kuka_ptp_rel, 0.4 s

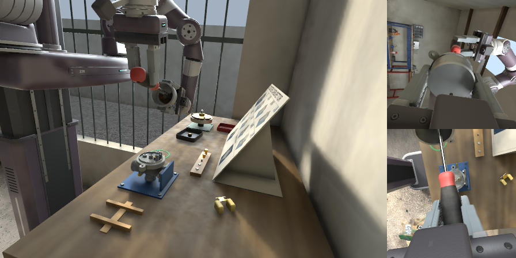R joints -9 5 16 128 24 32 -104, 328 -100 282, -2 21 -98, 100 3 -1, 33. L joints 17 51 63 72 -108 -106 84, 313 51 219, 1 -95 31, 1 31 95, 70. Torso joints 849. Base. Camera 558 -514 325, -24 92 -32, 96 28 9

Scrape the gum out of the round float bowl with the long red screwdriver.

R: PTP_REL {A1 -1.12, A2 -6.07, A3 2.04, A4 6.90, A5 2.33, A6 -2.78, A7 -1.54}
R: GRIP(0.0)
L: PTP_REL {A1 -0.04, A2 0.14, A3 -0.13, A4 -0.14, A5 0.09, A6 -0.05, A7 0.18}
L: GRIP(60.1)
